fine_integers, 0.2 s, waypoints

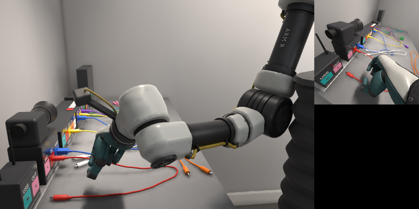R 473 -390 845, 43 -20 -88, -42 -91 0, 12, tips 18 28 106, 17 66 108, 7 44 75, -10 40 66, -22 39 59. Base. Camera 652 95 1132, -58 -77 -26, -80 60 0
47283,-38990,84473,28787,-6423,7205,1180,1756,2815,10606,1735,6592,10783,667,4397,7452,-1015,4005,6581,-2177,3883,5920,0,0,0

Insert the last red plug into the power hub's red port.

49967,-40030,81826,27938,-8523,6924,1313,1765,2756,10684,1724,6682,10789,664,4331,7327,-1024,4010,6530,-2117,3912,5847,46,-11,-1
